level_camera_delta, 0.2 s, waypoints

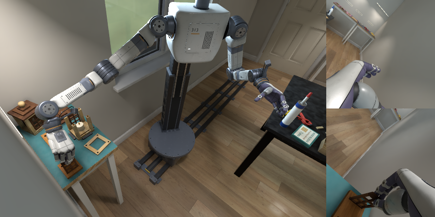R -348 710 384, -12 96 -26, 77 -8 -64, 1, tips 15 38 126, 24 54 126, 6 54 126, -10 40 66, -22 39 59. L 517 496 569, -55 13 -83, -83 1 55, 96, tips 15 12 123, 21 -106 124, 4 -106 125, -13 -107 122, -28 -104 102. Base. Camera 815, 6 70 71, 100 -8 0

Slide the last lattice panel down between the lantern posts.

R500501500500500500499t506540477i496482490m498482488r500500497l501500498 L500500500 B500500500
